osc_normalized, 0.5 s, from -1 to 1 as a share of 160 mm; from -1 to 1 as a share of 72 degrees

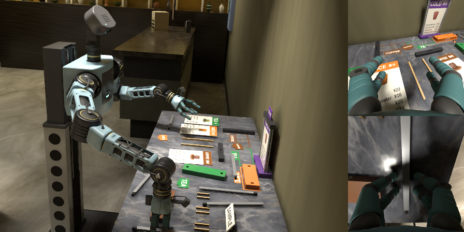R 451 -584 16, 0 0 -100, -1 -100 0, 30, tips 19 -23 131, 19 23 131, -19 23 131, -19 -23 131. L 513 278 141, 87 -27 -41, -29 -96 0, 92, tips 19 54 131, 19 -54 131, -19 -53 132, -19 54 131. Base. Camera 554 -1590 782, -7 94 -34, 99 10 5

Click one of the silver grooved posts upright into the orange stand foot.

[-0.004, -0.003, -0.001, 0.001, 0.002, 0.000, 0.60, 0.000, 0.026, 0.000, 0.000, -0.027, -0.001, 0.000, -0.026, -0.001, 0.000, 0.030, -0.001, 0.000, 0.002, -0.001, 0.000, 0.000, 0.000, -0.65, 0.000, 0.000, 0.000, 0.000, 0.000, 0.000, 0.000, 0.000, 0.000, 0.000, 0.000, 0.000, 0.000, 0.000, 0.000]
